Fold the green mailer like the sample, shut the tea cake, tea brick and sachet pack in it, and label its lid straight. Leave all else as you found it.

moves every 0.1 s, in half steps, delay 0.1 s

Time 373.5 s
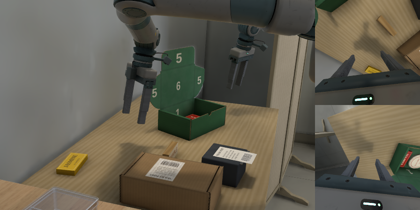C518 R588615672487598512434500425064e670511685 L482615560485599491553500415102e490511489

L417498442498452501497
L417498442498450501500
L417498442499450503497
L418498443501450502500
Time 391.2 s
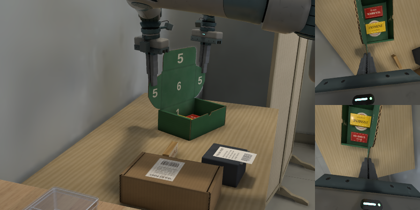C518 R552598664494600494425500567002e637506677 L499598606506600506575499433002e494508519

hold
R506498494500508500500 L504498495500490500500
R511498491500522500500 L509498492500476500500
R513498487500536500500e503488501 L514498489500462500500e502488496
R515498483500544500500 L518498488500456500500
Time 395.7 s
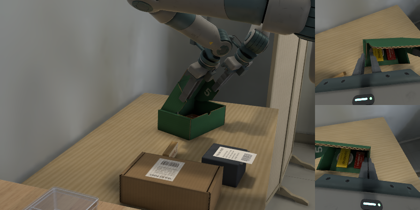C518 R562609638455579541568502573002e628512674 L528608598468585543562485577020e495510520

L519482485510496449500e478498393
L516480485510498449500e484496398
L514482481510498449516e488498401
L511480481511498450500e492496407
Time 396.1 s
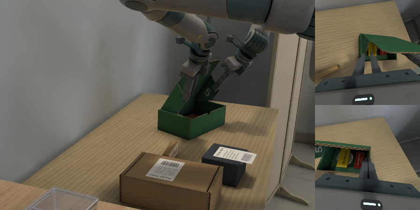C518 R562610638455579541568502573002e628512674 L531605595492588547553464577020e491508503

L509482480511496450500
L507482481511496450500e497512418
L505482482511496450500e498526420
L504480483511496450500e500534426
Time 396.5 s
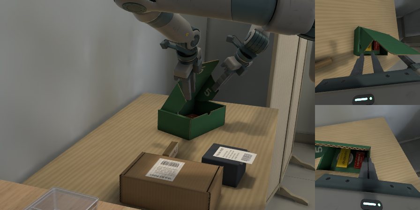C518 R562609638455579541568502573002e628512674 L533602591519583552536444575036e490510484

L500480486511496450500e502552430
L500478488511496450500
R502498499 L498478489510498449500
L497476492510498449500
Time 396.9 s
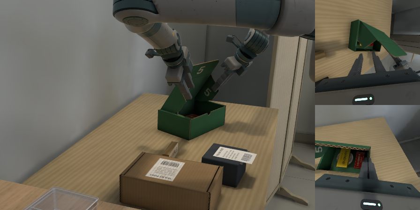C518 R561610638455579541568502573002e628512674 L532599589537573557519434573036e490516475

L495476496511498450500
L494474499511498450500
L491472501511496450500
L489472505512496449500
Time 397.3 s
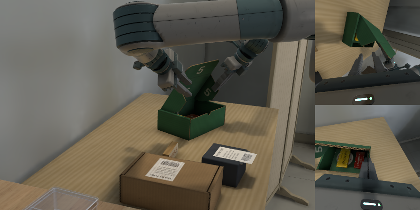C518 R561609638455579541568502573002e628512674 L531596588557554561495427569036e493533466

L485472507512496449500
L485474507510496449500
L484472508510496449500
L484472508511496450500
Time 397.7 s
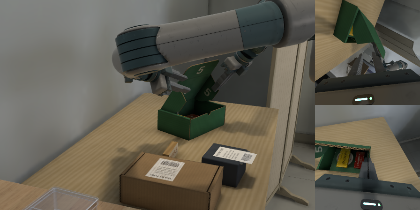C518 R561609638455579541568502573002e628512674 L528592589569532565472428564036e495544465

L481472508511496450500
L481474508511498450500
L480474506511498450500
L478474507511496450500
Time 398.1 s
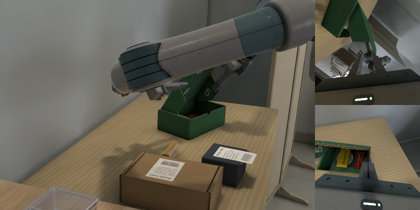C518 R561609638455579541568502573002e628512674 L525587591573507568452436559036e497554468

L500474522509496459500
L539478549504498473500
L563480564
L561484558e499512543
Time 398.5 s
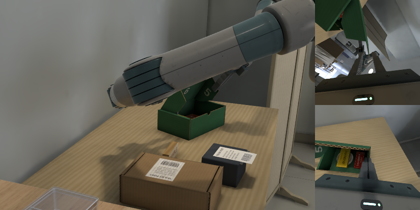C518 R561609638455579541568502573002e628512674 L526584595572489569438445556036e498561473

L541490538e498504530
L523496516
L510498505
L506498501
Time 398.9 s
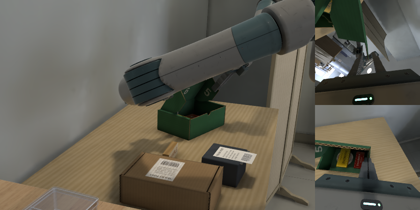C518 R561609638455579541568501573002e628512674 L532582602572488569437446556036e498561476

L503498501501500502464
hold
hold
L504498500500500500500
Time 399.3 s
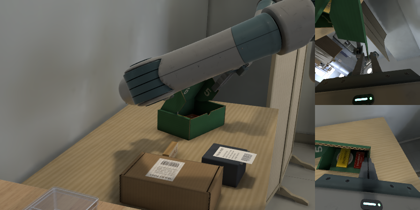C518 R561609638455579541568501573002e628512674 L532582602572488569437445556007e498561477

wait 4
R503498501
hold
L502498499
hold
hold
R503498501499502503518
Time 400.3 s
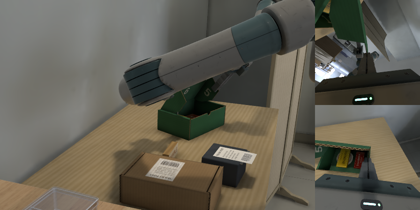C518 R561610638454579541568502573002e628513674 L532582602572488569438445556002e498561476

hold
hold
R502498499500500500500
R518480498
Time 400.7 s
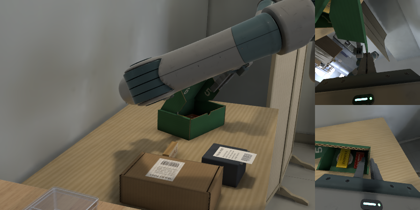C518 R562610638454579541569502573020e628513674 L532582602572488569438445556002e498561477

R544450495501496497500
R567430511500490496500e584454531
R578430540499480491500e639456546
R566442555499472487500e658470545 L506502498506500506500
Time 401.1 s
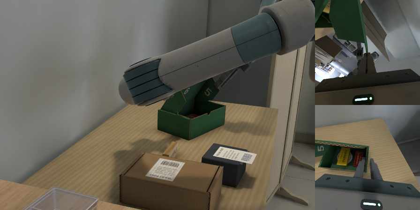C518 R567603638454579540567501574020e634509676 L532582602572488569438445556002e498561477

R542456547498464482500e639472534 L512506492515500516500
R518468529497460481500e596462516 L516512487525500527500
R501474513497458481500e555450500 L516516485531500533500
R493474504499456479500e537450498 L516518485533500536500
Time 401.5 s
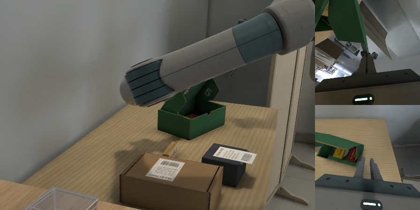C518 R575596646455584531552497585020e657503682 L533583601572489568442437552002e499562476

R489474502499456479500e524466496 L516520485533500536500
R488472500499456479500e519468497 L515520486534500538500
R487472501497456481500 L513520487534500538500
R484472498497456481500 L512522490534500538500
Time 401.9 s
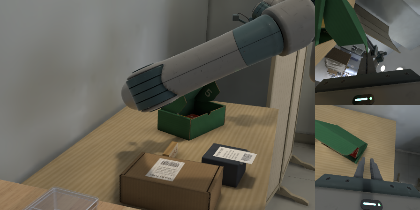C518 R574592647459589519529493595020e662496682 L536586599574492566457419539002e500564474

R484474498497456481500 L512522490534500538500
R485476495499456479500 L511524491534500538500
R486478493499456479500e471464485 L509524492534500538500
R486480493499456479500e464470485 L509524492533500536500
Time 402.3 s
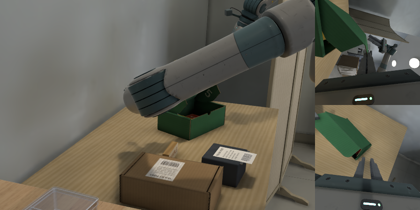C518 R571588647466594508503492600020e661490680 L538590597576496565476406522002e501567473

R486482490497456481500e462480486 L507524493533500536500
R478484481497456481500 L506524494533500536500
R465484468497456481500 L507524496534500538500
R452490452499456479540 L505524497534500538500
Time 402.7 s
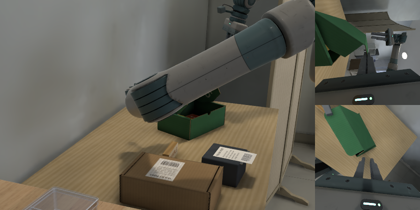C518 R568585646477597500477495597020e655485677 L539594596576500565496400504002e503570472

R444500436499456479540 L503524498534500538500
R442512425499456479540 L503524498533500536500
R442520421497456481540e376522456 L502524499533500536500
R439532420498458482539 L502524499533500536500
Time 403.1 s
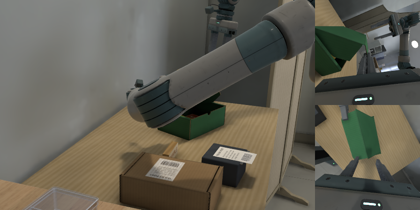C518 R558585635491599494450501587081e634487671 L539599596576504565520403483002e505573471

R438544419498460482500 L500522500534500538500
R434558416499464484500 L498522501534500538500
R433568415497466485500 L497520502534500538500e508514505
R447578429500472488497 L498520504533500536500e506514506
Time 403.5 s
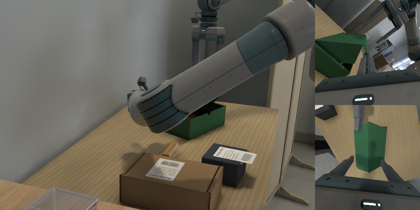C518 R549591623502600492434507575106e618492664 L539603596575507566537413468002e506575471

R469584456498482494500 L496518505533500536500
R490576480499492498495 L498516504527500530500
R501556497 L500508504517500520500
R502532503 L504502502509500511510
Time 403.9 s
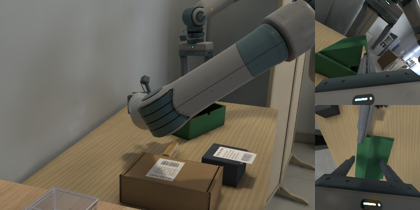C518 R541605614509599492426512566098e605503656 L538606597573510568553429454002e508577471

L506496498
R502506499 L489490483
L456490457500500500500
L427490450500502504500
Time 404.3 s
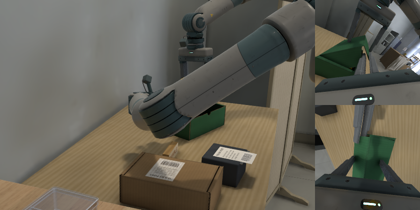C518 R541609614509599492426511566099e604505656 L538606596573511568556433451012e508578470

L418496462503504515500
L423502495506506527500
L434510526507508536500
L439514546506508542488
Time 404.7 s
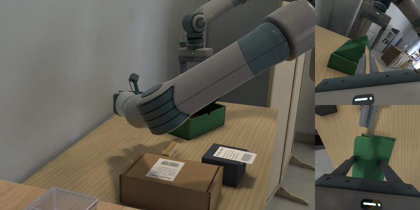C518 R541609614509599492426512566099e604506656 L525606590573515567559438449012e506574468

L442516557507510543500
L441518560508508545500
L439518561508508545500
L441518560506508546500
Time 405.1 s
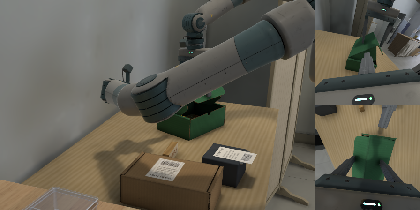C518 R541609614509599492426512566099e604506656 L513609599571531564570458443000e502570482

L439516561506508546500e484468582
L439518561507508548500
L442518561509508547500
L454524561508508545500
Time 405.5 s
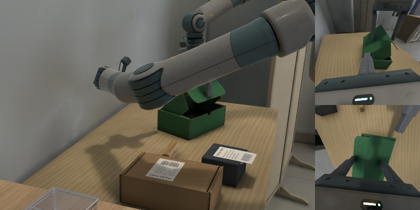C518 R541609614509599492426512566099e604505656 L504612608565544562575477438000e500566492

L468530564507508541500
L496542567503506531500
L531554573
L561566572501500509500
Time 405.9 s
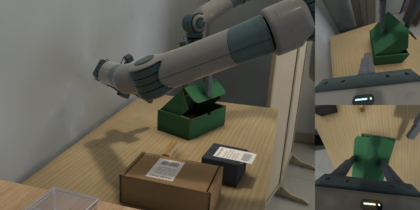C518 R541609614509599492426512566099e604505656 L498617619556556561575497434000e500564503

L579572570
L580562553
L570542526
R501506502501500502490 L554524503
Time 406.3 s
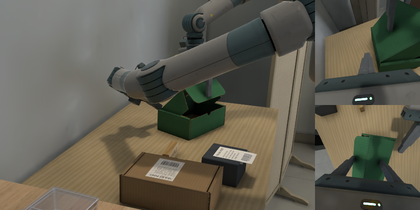C518 R541609614509599492426512566099e604505656 L508629630555557561575500433000e505570513

R496514505506500506500 L535508492
R494520506509500511496
R492522510513500513500e492494491 L508500495
R494526509514500515500
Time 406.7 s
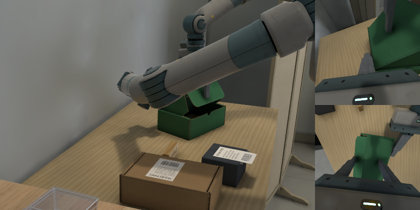C518 R541610614506600495425508566086e604505655 L515632630554557561575500434000e506573510

R499528506515500516500
R503532501517500520503
R506532498519500521500
R506530498517500520504
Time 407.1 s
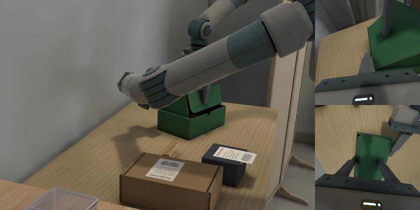C518 R540615615497600503425496566087e602503654 L515632630554557561575500434000e506573510

R507526496514500517500
R507522496507500507500
R508518495495500496500
R512518490486500485518
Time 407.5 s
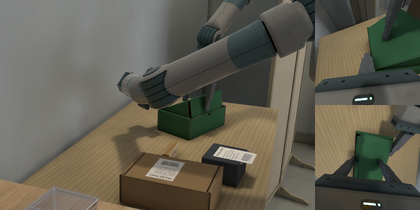C518 R541620615488599511426484566092e601503652 L515632630554557561575500434000e506573510

R521518481479500478500
R525518479481500479500
R522524483e497534502
R515524490e493524497
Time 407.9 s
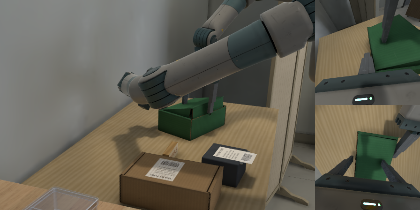C518 R543622613497600503426496567110e601507654 L516632630554557561575500434000e506573510

R510520493 L502496499
R508514495
hold
R507508496
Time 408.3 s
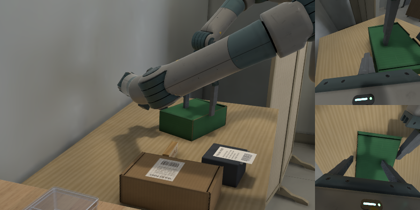C518 R544625612499600501425498567111e601509653 L516632630554557561575500434000e506573510

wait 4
L503498501
hold
hold
R507482496 L478474495
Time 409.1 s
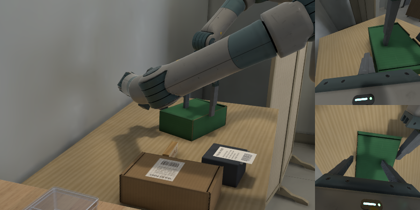C518 R544625612498600502425497567110e600509653 L516632630554557561575500434000e506573510

R507458496 L455448489
R505434497 L450416482
R505428497 L466398481
R506446498 L481386481
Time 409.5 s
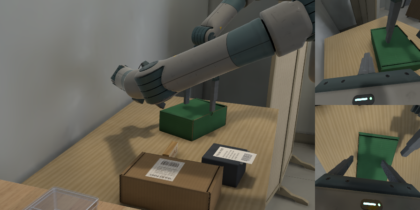C518 R544619612500600500425500567110e602506654 L509623629554557561575500434000e504569509

R504470500 L490392478
L500424448e474460445
L511462414
L518492388
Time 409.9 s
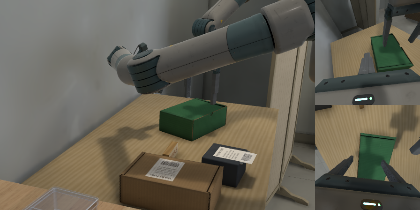C518 R544614612500600500425500567110e603502654 L507608623554558561575500434000e498561503

L522502376
L524504375
L524504375500502500532
L524506375
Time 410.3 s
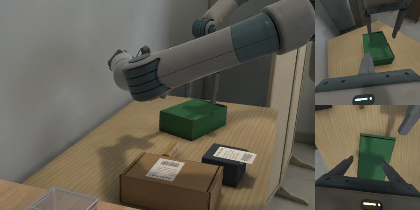C518 R544613612500600500425500567110e603502654 L510608603554558562575501434000e497559482

L524506375
L524506375
L524504375
L524504375
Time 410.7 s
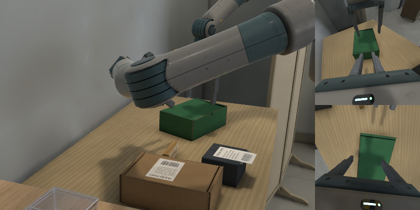C518 R544614612500600500425500567110e603502654 L514609582554558562575501434032e500557462

L524504375e528462396
L524506375
L524506375
L524506375
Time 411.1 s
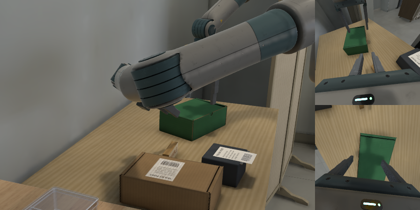C518 R544614612500600500425500567110e603502655 L517610561554558562575501434032e505551443

L524504382
L517502415
hold
hold
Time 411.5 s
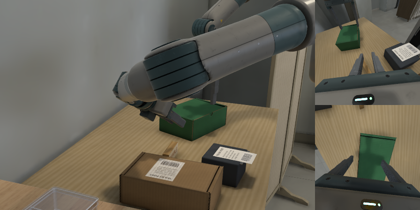C518 R544613612500600500425500567110e603502655 L520611543554558562575501434032e511542428

hold
hold
L504498500
B499497502
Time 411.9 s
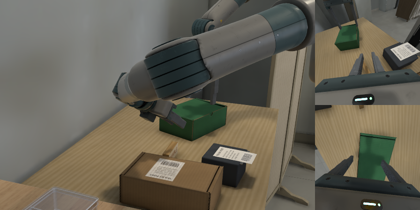C518 R544614612500600500425500567110e603502655 L520612543554558561575500434032e512542427

B497489509
B494477520
B492465530
B490455538
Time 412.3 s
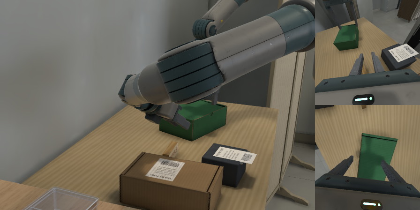C518 R546614611501600500422500562110e604502657 L527612540551557564578500438032e525542424

B488447544
B486441549
B486438552
B487438553
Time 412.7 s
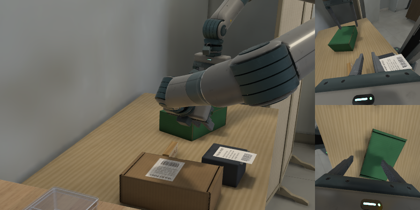C518 R555613611500600500415500552110e605502663 L544611538542558570585500448032e551542423

B487440551
B488444548
B489451542
B491460535
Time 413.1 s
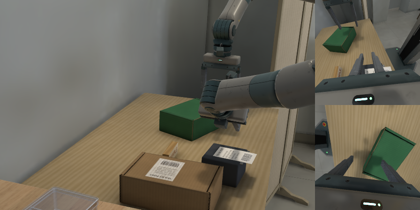C518 R563613612500600500408500538110e605502670 L563611538531558576592500462032e589542425

B492470526
B495482516
B498493506
hold
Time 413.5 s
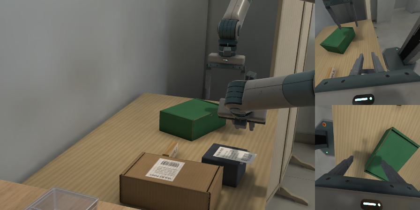C518 R567613612500600500405500532110e604502674 L572611539526558577595500468032e609542429

hold
hold
L505496504500500500500
L505496504
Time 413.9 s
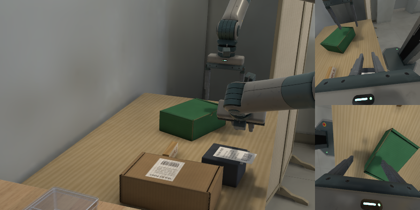C518 R566614611500600500405500532110e604502674 L571612538526557578595500468032e609542429

hold
hold
hold
hold
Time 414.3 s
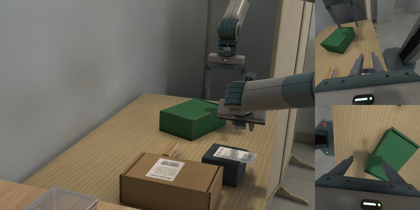C518 R566614612500600500405500532110e604502674 L572612539526557578595500468032e609542429

hold
R501496509500502500500 L504498500499500503500
R489490543500510500500 L508496490500498514500
R474484581500520500500 L510494479501496528500
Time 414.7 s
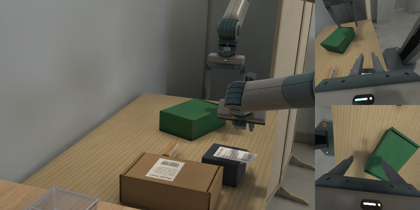C518 R566613614500600500406500534110e605502676 L572612538525558578595502468032e610541428

R466478613500528500500 L514490470502494539500
R462476625498532501460 L517488468502492544500
R461474628498532501460 L516486466502492544500
R459474629501532502460e536496555 L516488466502492544500
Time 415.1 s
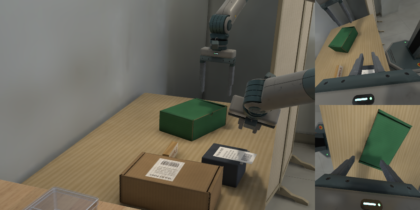C518 R560610630500600500412500547084e609501684 L574610534510561579593522472032e616534423

R459476629501532502460e533494548 L516488466503492546500
R462476622501530502460e530498543 L516486466503492546500
R473482587500522500469 L514486467502494544500
L514486467501494542500
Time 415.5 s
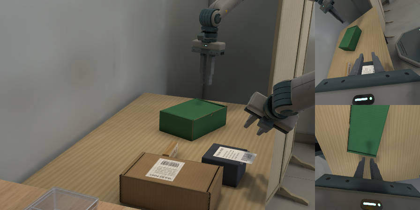C518 R553606650500600500421500562006e616501694 L576608528491559580586545476032e624522419

R496496517 L511488469501494535500
L509492473501494528500
R503498501 L508494478501496523500
Re498500497 L508494483500498522500e542512487
